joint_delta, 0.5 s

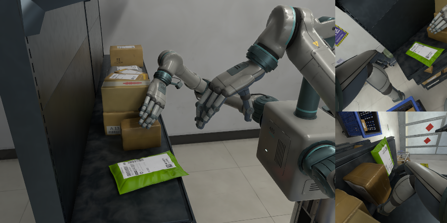R joints 88 55 126 104 73 88 93, 560 -129 113, 67 1 -74, -11 99 -9, 93, tips 15 -12 121, 21 106 118, 4 108 122, -12 108 118, -28 103 97. L joints 152 57 88 102 -24 -133 96, 397 201 262, 0 0 -100, -100 0 0, 93, tips 15 10 122, 21 -103 119, 4 -105 123, -13 -106 119, -28 -102 98. Torso joints 769. Camera 593 724 534, -12 -90 -43, -99 13 0

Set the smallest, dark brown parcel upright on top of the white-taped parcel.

R453521494528502450509499t500504501i500495503m500490501r500490501l500497502
